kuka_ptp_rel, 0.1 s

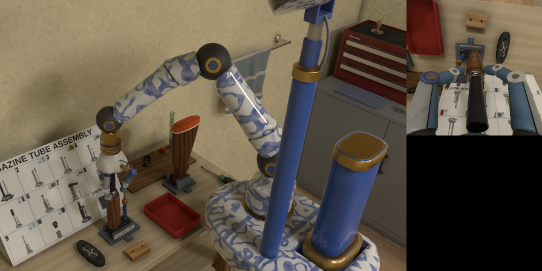R joints -26 32 21 99 -15 51 -11, 414 319 188, 0 0 -100, 43 90 0, 42, tips 0 -29 146, 27 14 146, -24 15 146. Torso joints 569. Base. Camera -488 926 1095, 56 -62 -54, -71 -70 7

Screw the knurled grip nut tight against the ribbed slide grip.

GRIP(41.5)
SET_index({index_x -1.9, index_y 0.3, index_z 0.1})
SET_middle({middle_x 0.7, middle_y -1.0, middle_z 0.0})
